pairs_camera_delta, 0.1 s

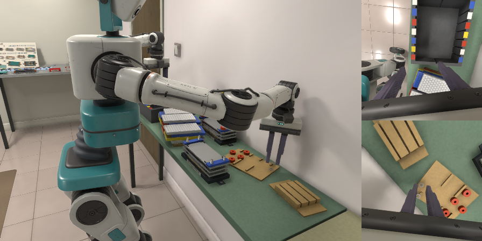R 337 143 876, -3 93 37, -94 -15 30, 23. L -125 -159 1260, -3 93 37, 77 -22 60, 91. Base. Camera 500, 2 -93 -37

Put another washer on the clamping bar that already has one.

R: position x=+0 y=+16 z=+6 rotation rx=-0.1 ry=+0.1 rz=-0.6 | L: position x=+0 y=+0 z=+0 rotation rx=-0.1 ry=+0.0 rz=+0.0 | base forward=+0 left=+0 turn_left=+0.0
